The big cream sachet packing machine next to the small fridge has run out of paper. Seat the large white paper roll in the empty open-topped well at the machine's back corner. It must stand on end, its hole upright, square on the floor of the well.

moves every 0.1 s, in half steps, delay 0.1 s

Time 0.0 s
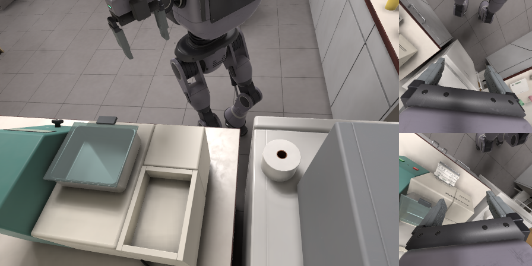C554 R456582380499600500581501558094e402540426 L538576423500600499581500558094e582535478

hold
R500504500 L500504500
R500518500e500518500 L500518500e500518500
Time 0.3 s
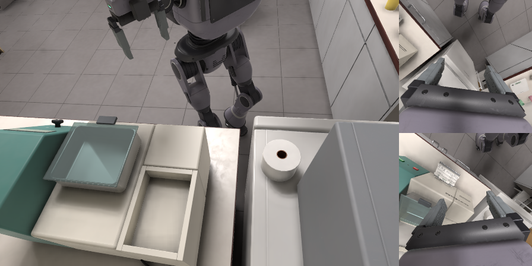C554 R456583380499600500581501558094e402541426 L538576423500600499581500558094e583535478

R500534500e500536500 L500534500e500536500
R500546500e500544500 L502546500e500544500
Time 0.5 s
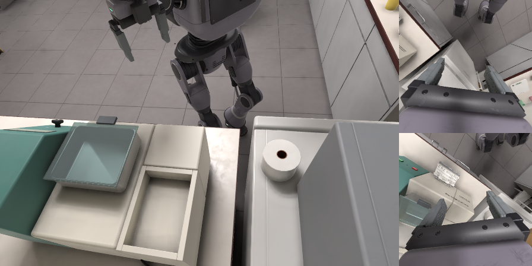C554 R456587380499600500581501558094e402544426 L538580423500600499581500558094e583539478

R500552500e498546498 L500552500e504544499
R500548500e498544498 L500548500e502542500
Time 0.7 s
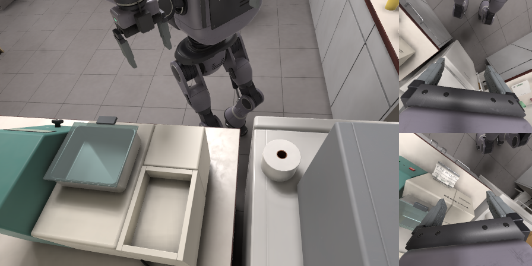C554 R456592380499600500581501558094e401549426 L538586423500600499581500558094e583544478

R500540500e500540500 L500540500e500540500
R500538500e500540500 L500538500e500540500
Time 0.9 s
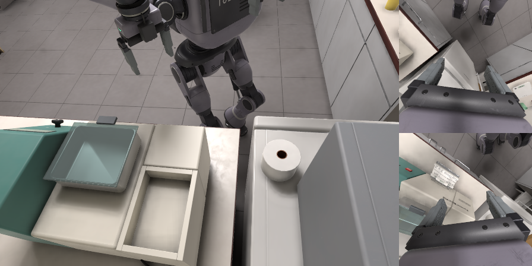C554 R456596380499600500581501558094e401552426 L538590423500600499581500558094e583546478

R500540500e500540500 L500540500e500540500
R500534500e502536502 L500534500e498538500
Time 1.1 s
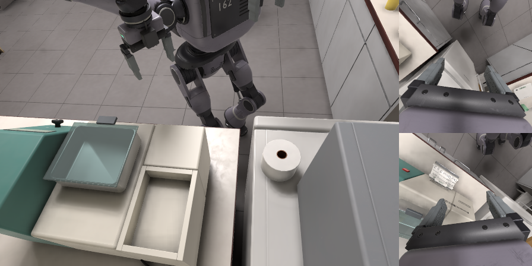C554 R456601380499600500581501558094e401558426 L538595423500600499581500558094e583553478

R500518500e505526503 L500518500e496528501
R500504500
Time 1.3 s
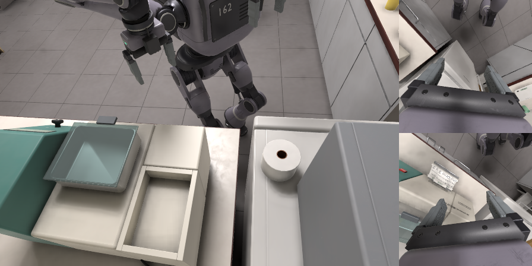C554 R456604380499600500581501558094e402561426 L538597423500600499581500558094e583556478

hold
hold
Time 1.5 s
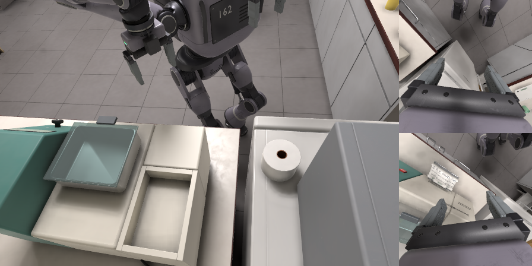C554 R456603380499600500581501558094e402562426 L538597423500600499581500558094e582556478

hold
R504502499
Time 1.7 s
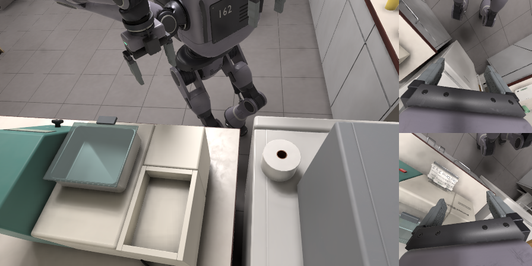C554 R456604380499600500581501558094e402562426 L538597423500600499581500558094e582556478

R517502492498500498500
R535504480497498497500
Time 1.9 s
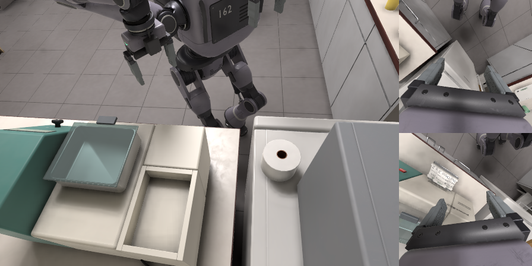C554 R457604380500600499581501558094e403561426 L538597423500600499581500558094e583556478

R558506467495498495500
R581508456492496493500e550480455
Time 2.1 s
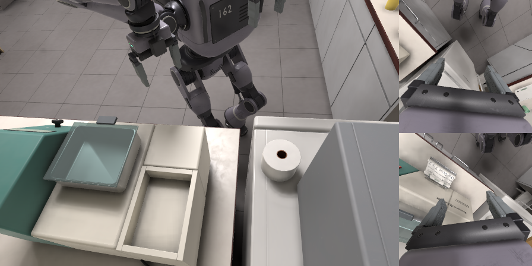C554 R463604376501600498581501559094e407559423 L538597423500600499581500558094e583556478

R592510452490496492500e554488447
R597514448487494488500e553498444
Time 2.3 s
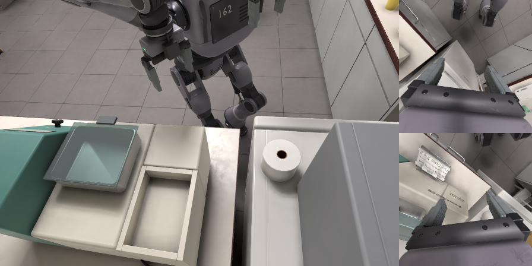C554 R473605371504600494580501560094e413557417 L538597423500600499581500558094e582556478

R599518446485494487500e552502446
R599520446484494485500e552506448
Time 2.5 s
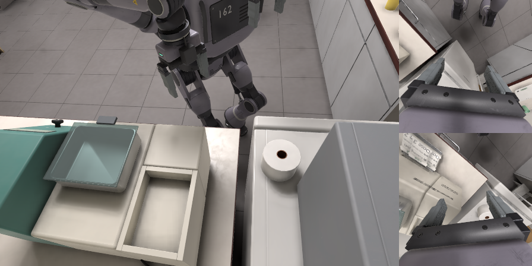C554 R484607365508599489579500562094e419557411 L538597423500600499581500558094e582556478

R597524446484494485500e553510450
R597530446484494485500e553516450
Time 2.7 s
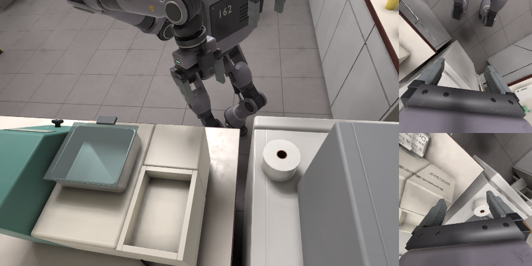C554 R494610359513598484577500564094e425558405 L538597423500600499581500558094e582556478

R595536447483494485500e551522450
R591542450483492485500e549530451
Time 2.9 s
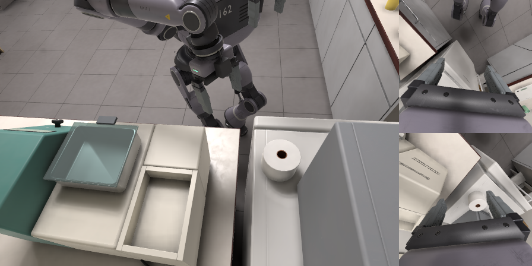C554 R505614354519596479576500565094e431560400 L538597423500600499581500558094e583556478

R588550452484492485500e547538451
R583560456487494486500e546540455
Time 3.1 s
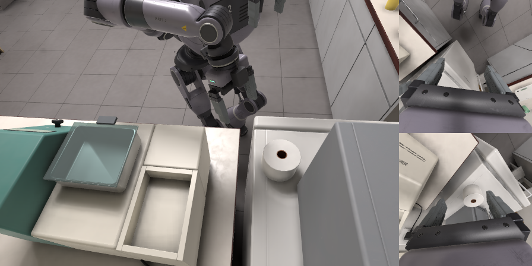C554 R514619349524594474573500568094e437564395 L538597423500600499581500558094e583556478

R570568463487496488500e544534466
R555570470490496490500
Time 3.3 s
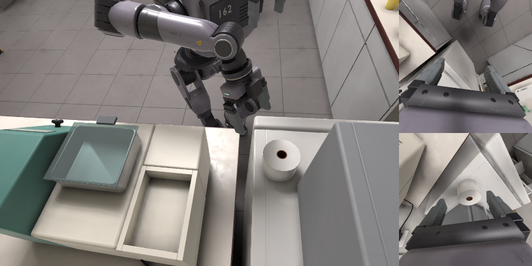C554 R521625345527592472573500569094e439566392 L538597423500600499581500558094e583556478

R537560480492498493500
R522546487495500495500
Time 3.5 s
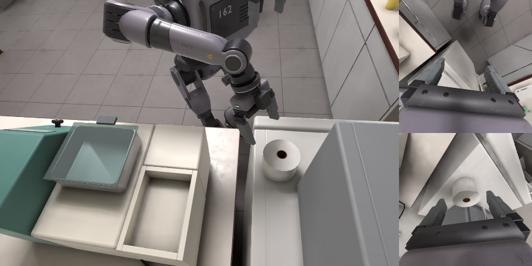C554 R527633342530590469572500570094e446570389 L538597423500600499581500558094e582556478

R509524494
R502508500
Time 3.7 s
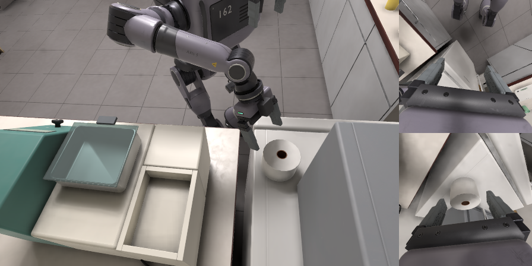C554 R528636341531589468572500570094e446571388 L538597423500600499581500558094e582556478

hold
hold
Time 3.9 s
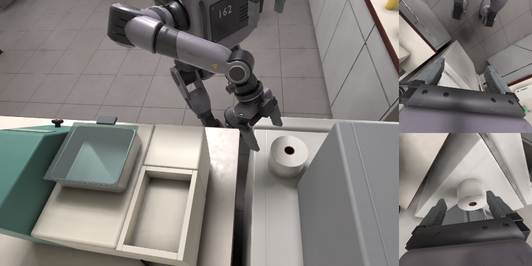C554 R528637341532589467572500570094e447571388 L538597423500600499581500558094e582556478

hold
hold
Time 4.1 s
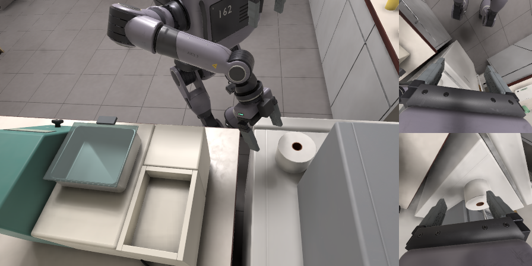C554 R528637341532589467572500570094e446571388 L538597423500600499581500558094e582556478

R518504496500490500500
R535510492500480500500
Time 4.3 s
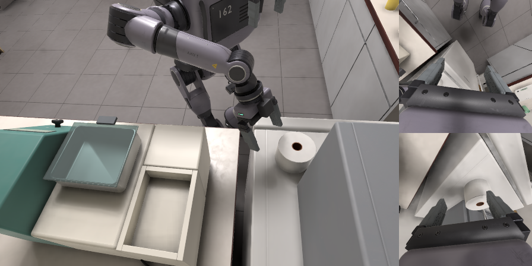C554 R529637341533589468570500572094e447572387 L538597423500600499581500558094e582556478

R541520491500474500500
R537526492500468498500
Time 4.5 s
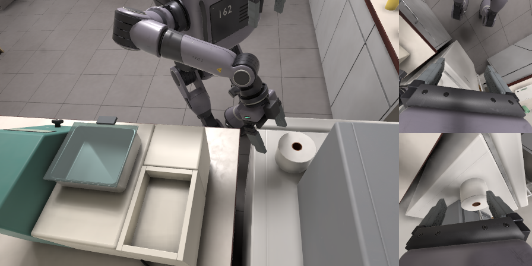C554 R534639340535589472562500578094e451575386 L538597423500600499581500558094e582556478

R531534493500466498500
R527540492498470500500
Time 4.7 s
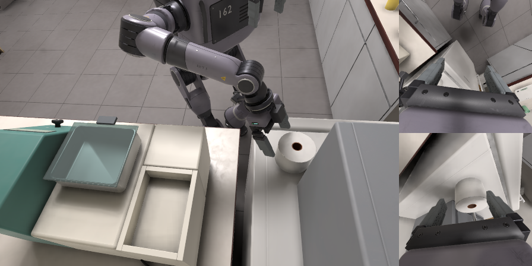C554 R537643339539589477552500586094e453579384 L538597423500600499581500558094e582556478

R527532490498480500500
R526520488500490498500
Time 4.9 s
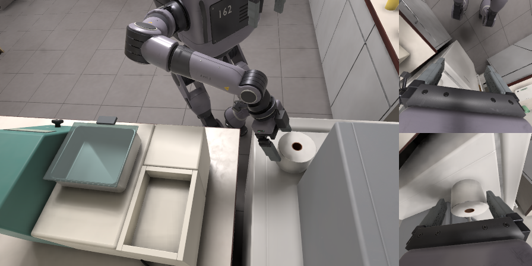C554 R540647338540589480544500590094e456582382 L538597423500600499581500558094e582556478

R522510489
R516506490
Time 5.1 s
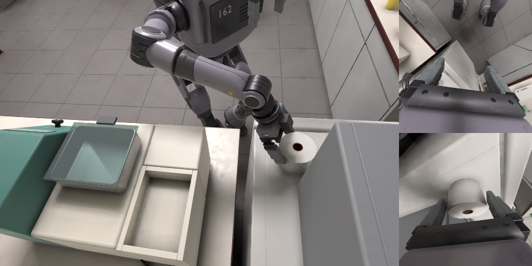C554 R542648337541589481543500590094e458584382 L538597423500600499581500558094e582556478

hold
R504502499
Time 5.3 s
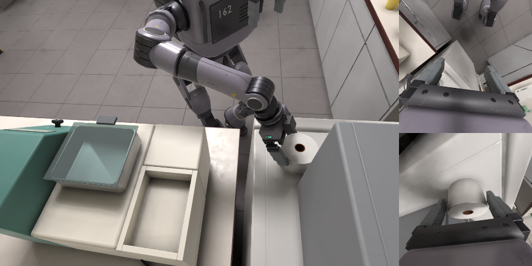C554 R544648337541589481543500590094e459584382 L538597423500600499581500558094e582556478

hold
hold
hold
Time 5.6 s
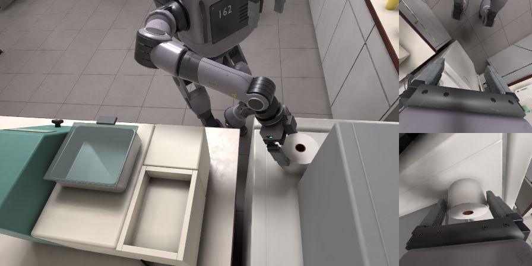C554 R544648337541589480543500590094e459584382 L538597423500600499581500558094e582556478

R500500500500500500481
hold
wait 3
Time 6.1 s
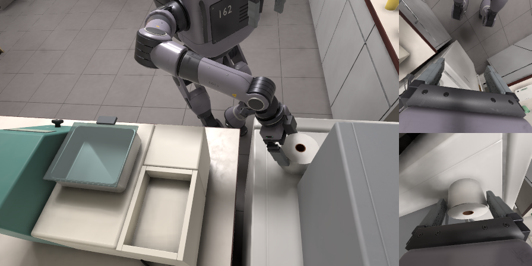C554 R544648337541589480543500590093e459584382 L538597423500600499581500558094e582556478

hold
hold
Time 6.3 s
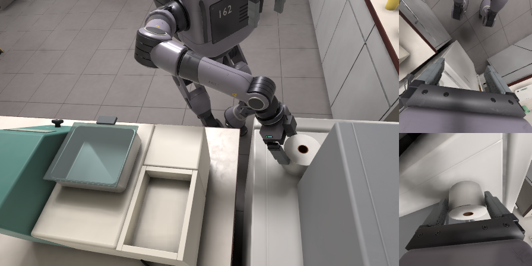C554 R543648337541589480544501590084e459584382 L538597423500600499581500558094e582556478

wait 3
R500500500502500500511
hold
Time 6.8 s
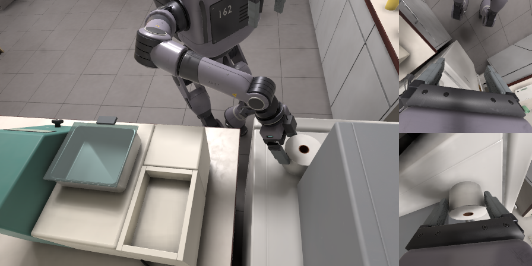C554 R543648337541589480543501590083e459584382 L538597423500600499581500558094e582556478

hold
hold
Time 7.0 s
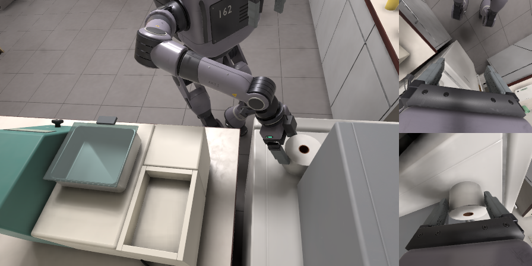C554 R543648337541589480543500590083e459584382 L538597423500600499581500558094e582556478

hold
hold
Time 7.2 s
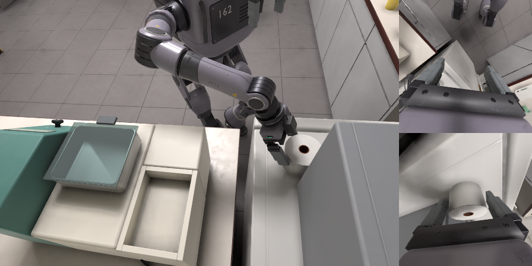C554 R544648337541589480543500590094e459584382 L538597423500600499581500558094e582556478

hold
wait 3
R502500502497508495500
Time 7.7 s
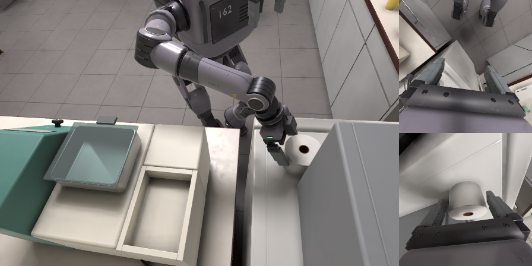C554 R543648337541589481543500590094e459584382 L538597423500600499581500558094e582556478

R503502503494516491500
R505502505491524488500e489482506
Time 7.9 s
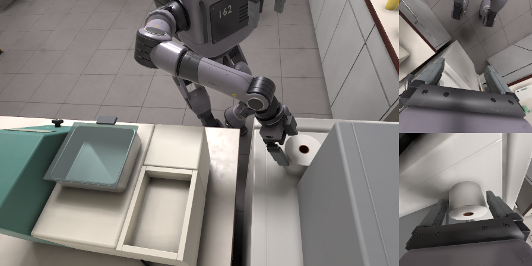C554 R544648337542588477547500588094e458583382 L538597423500600499581500558094e582556478

R509502504491528486500
R511502502491528486500e499488504
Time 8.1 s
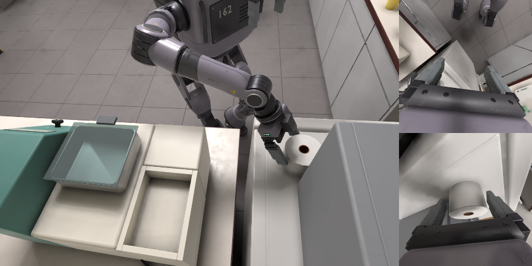C554 R545648337544584470555501583094e458581383 L538597423500600499581500558094e582556478

R515502501491526486500e500502498
R513502495494518489500e503512495
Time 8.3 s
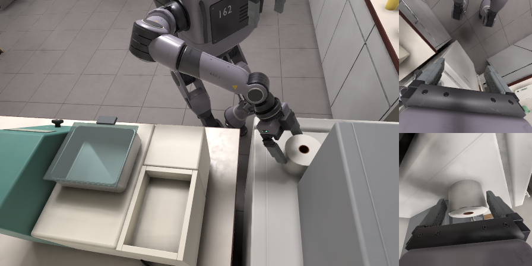C554 R546648337545581462563501577094e458581383 L538597423500600499581500558094e583556478

R514500491495510495500e507518494
R514500491e507522492
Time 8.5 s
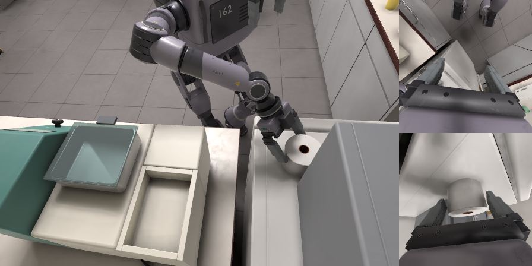C554 R547648337546578458568500574094e458582382 L538597423500600499581500558094e583556478

R510502492500502500500e505516495
hold
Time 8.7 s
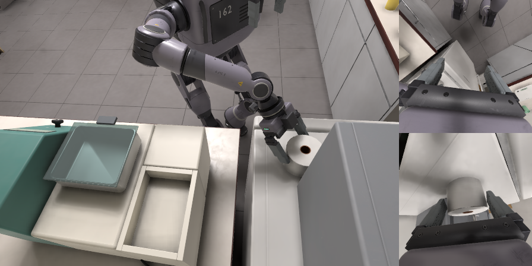C554 R549648336546578456569501573094e459584382 L538597423500600499581500558094e582556478

R502502498
hold
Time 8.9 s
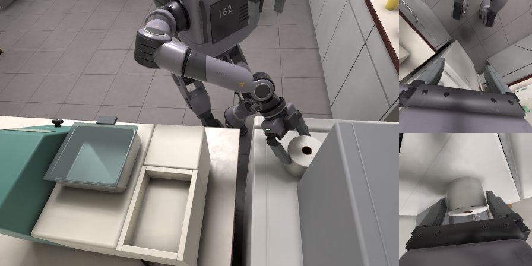C554 R549648335545578456569500572094e459584382 L538597423500600499581500558094e582556478

hold
R497500503500498500500
R493498504500492500500
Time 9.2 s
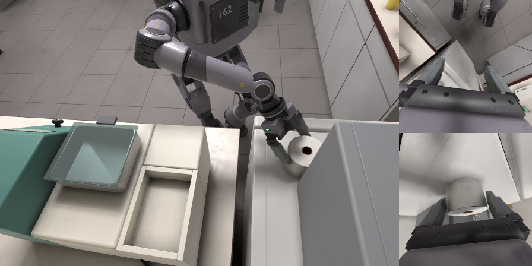C554 R549648335545578457569500573094e459584382 L538597423500600499581500558094e582556478

R492496500500480498500
R496496493500472498500e481510496
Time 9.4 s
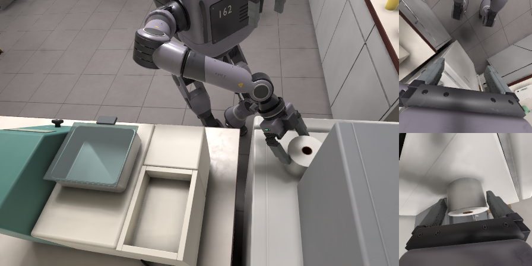C554 R548648336546578458567500574094e458585381 L538597423500600499581500558094e582556478

R503498487500474500500e498504498
R510500488500482500500e511496502
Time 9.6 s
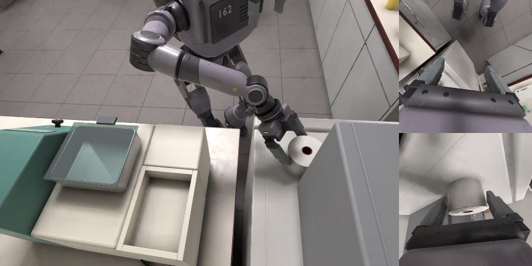C554 R548648335552578464557500582094e456586381 L538597423500600499581500558094e583556478

R511500494500490500500
R507500494
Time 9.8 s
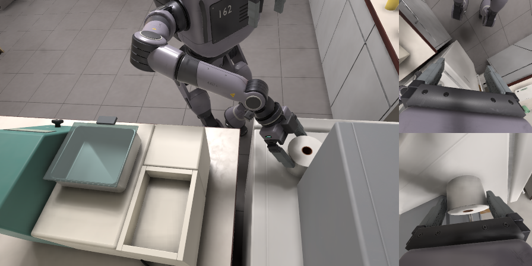C554 R549648334554578467552500586094e457586381 L538597423500600499581500558094e583556478

hold
hold
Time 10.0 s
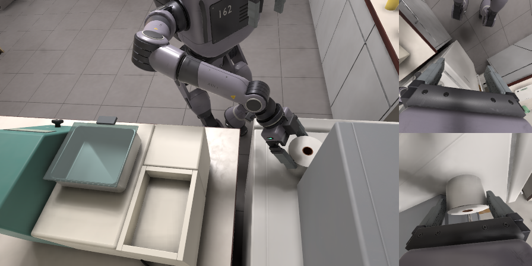C554 R550648333554578468551500586094e457586381 L538597423500600499581500558094e583556478

R502500500
hold
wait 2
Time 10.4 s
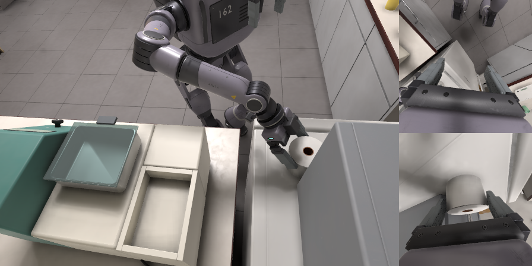C554 R550648333554578468551500586094e458586381 L538597423500600499581500558094e583556478

R500500500500500500490
R500500500500500500490
R500500500500500500490
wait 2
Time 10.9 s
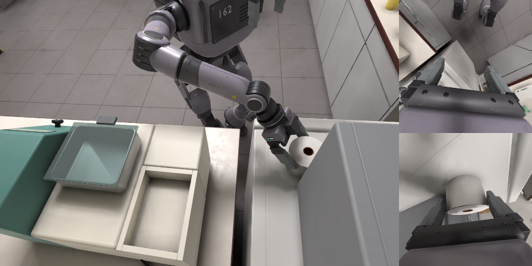C554 R550648333554578468551500586094e458586381 L538597423500600499581500558094e583556478

hold
hold
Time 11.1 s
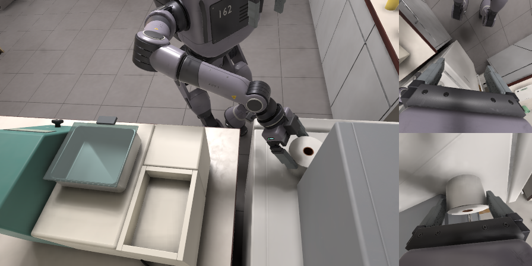C554 R550648333554578468551500586093e458586381 L538597423500600499581500558094e583556478

hold
R495488503
R489476506
R484456510
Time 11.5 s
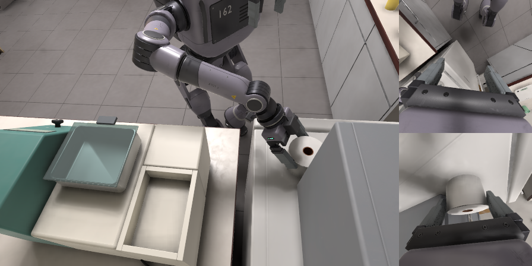C554 R549647334554578468551500586093e456585381 L538597423500600499581500558094e583556478

R478446513498500498500
R480450512
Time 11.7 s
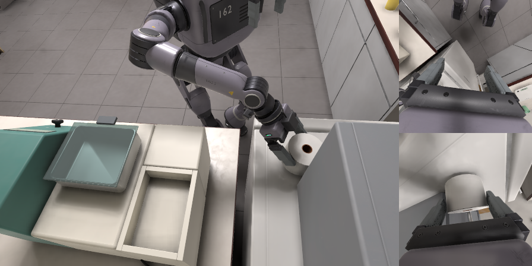C554 R547642335554578468551500586093e453582382 L538597423500600499581500558094e583556478

R484462510
R493478506
